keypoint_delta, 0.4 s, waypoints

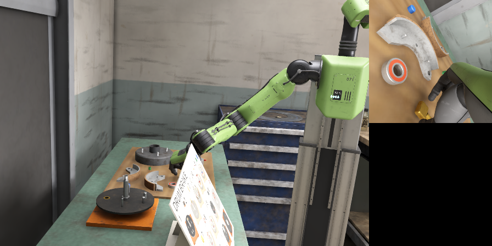R 20 524 1353, 15 87 47, -95 0 31, 21, tips 15 21 124, 16 72 125, 6 43 74, -10 40 66. Base. Camera 1380, 1 22 97, 100 -6 0

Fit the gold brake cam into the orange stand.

R500512501495501500504502497t500501501i500499500m500500499r500500500 B500500500
